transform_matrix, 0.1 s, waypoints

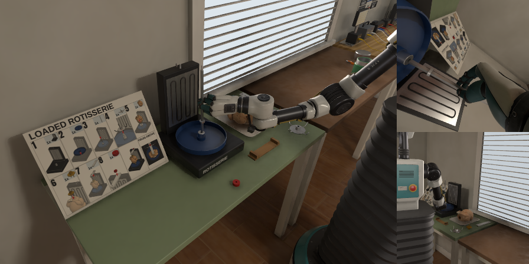R 619 -491 1058, 32 -94 -7, 95 32 1, 3, tips 16 36 124, 25 54 126, 7 55 125, -11 43 56, -22 42 51. Base. Camera 1029 346 1609, -34 -73 -60, -91 42 1
matrix: -0.010 0.946 0.323 0.619 0.072 0.323 -0.944 -0.491 -0.997 0.013 -0.071 1.058; gripper: 0.003; thumb: 0.016 0.036 0.124; index: 0.025 0.054 0.126; middle: 0.007 0.055 0.125; ring: -0.011 0.043 0.056; little: -0.022 0.042 0.051
base: 0.000 0.000 0.000

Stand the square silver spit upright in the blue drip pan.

matrix: 0.002 0.945 0.327 0.619 0.067 0.326 -0.943 -0.492 -0.998 0.024 -0.063 1.056; gripper: 0.000; thumb: 0.016 0.050 0.119; index: 0.022 0.045 0.123; middle: 0.006 0.049 0.122; little: -0.021 0.041 0.052
